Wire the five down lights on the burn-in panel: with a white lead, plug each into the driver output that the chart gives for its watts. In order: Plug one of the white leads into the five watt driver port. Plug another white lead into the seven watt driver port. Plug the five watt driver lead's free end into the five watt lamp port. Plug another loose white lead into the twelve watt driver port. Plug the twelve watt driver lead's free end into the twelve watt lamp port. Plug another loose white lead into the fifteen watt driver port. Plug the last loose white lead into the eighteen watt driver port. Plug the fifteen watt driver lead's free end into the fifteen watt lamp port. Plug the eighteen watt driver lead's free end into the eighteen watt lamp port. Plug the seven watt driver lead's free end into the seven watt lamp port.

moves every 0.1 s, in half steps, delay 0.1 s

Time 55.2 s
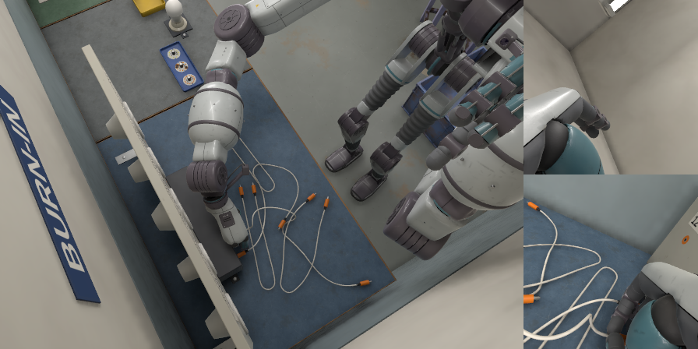C570 R493798314504600501532500405000t523549633i527567636m509556578e491738449 L555595293421527445523596515119t521514652i530370654m506370654e593715301

R499492498489500533500t503511494i502489493
R500494497488500535500t503511494
R500492497490500525500t503510495i502490494m500500501
hold
Ri502491494
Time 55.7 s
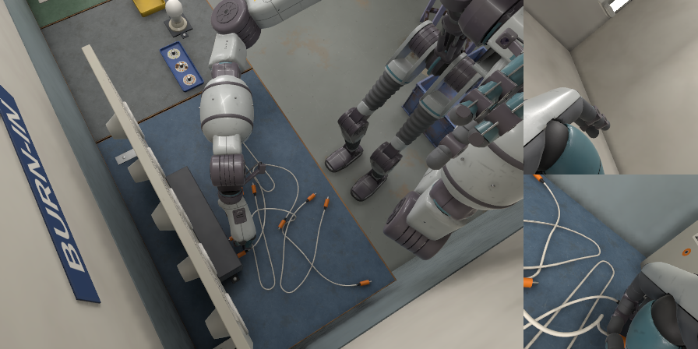C570 R493797313482598493532500405000t523549633i527568637m509556578e490737453 L555595293421527445523596515119t521514652i530370654m506370654e593715301

R497496497
Rt502509495
Rt503514492i503486491m500499501
R495496494t505522487i505479485m500499502
R491496492t506527482i506475480m500499501
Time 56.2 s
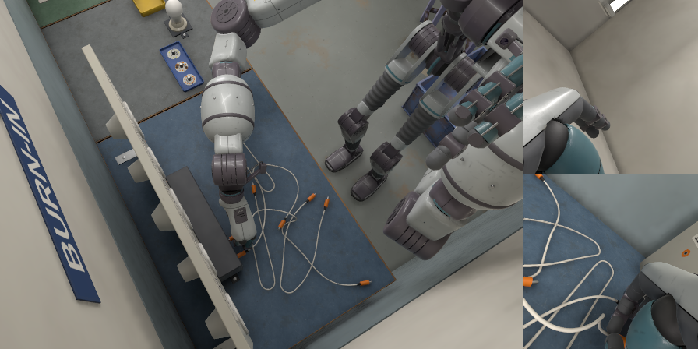C570 R493797313482598493532500405000t523549633i527567637m509556580e490737453 L555595293421527445523596515119t521514652i530370654m506370654e593715301

R488494492
R486494491i506475480m500500499
R488494489t506527482
R488494489
hold
